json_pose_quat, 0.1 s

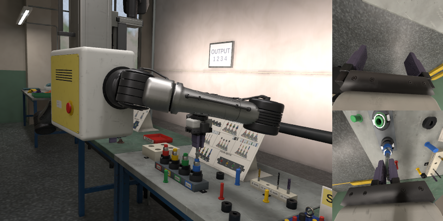R 397 -137 181, -1 0 -100, 99 -17 -1, 11. L 256 369 118, 0 0 -100, 0 -100 0, 94. Base. Camera -395 -918 458, 62 78 -13, 78 -62 4
{"right": {"position": [0.397, -0.137, 0.181], "rotation": [0.001, -0.764, -0.645, 0.003], "gripper": 0.011}, "left": {"position": [0.256, 0.369, 0.118], "rotation": [0.000, 1.000, 0.000, 0.000], "gripper": 0.094}, "base": [0.000, 0.000, 0.000]}

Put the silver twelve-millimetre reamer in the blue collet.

{"right": {"position": [0.396, -0.138, 0.170], "gripper": 0.007}, "left": {"position": [0.257, 0.369, 0.118]}}
